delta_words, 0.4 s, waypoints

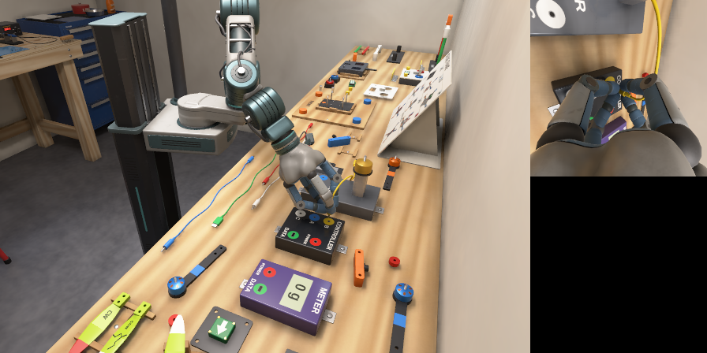R 144 490 626, 56 79 -25, 20 -42 -88, 11, tips 0 -11 155, 16 0 157, 0 19 157, -10 0 154. Base. Camera 570, 0 55 84, 100 -1 0

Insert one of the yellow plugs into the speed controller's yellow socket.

R right 1 down 11 away 3 tipaway 5 cw 5 tipright 1 close 11t500504498i487500493m500487493r506500496 B500500500
